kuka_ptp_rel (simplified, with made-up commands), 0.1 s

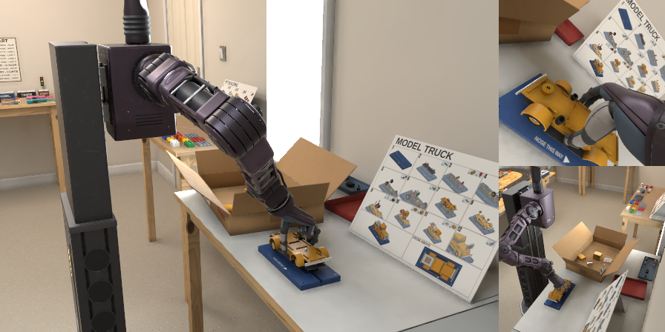R joints 37 83 -89 126 0 -43 89, 338 -297 54, 1 -1 -100, 100 1 1, 56, tips 12 4 105, 20 73 105, 5 73 105, -9 35 47, -18 35 43. Torso joints 742. Base. Camera -217 -1262 575, 39 88 -28, 91 -41 -1

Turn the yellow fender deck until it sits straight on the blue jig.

PTP_REL {A1 0.01, A2 0.19, A3 0.06, A4 -0.26, A5 0.33, A6 1.01, A7 0.18}
GRIP(41.2)
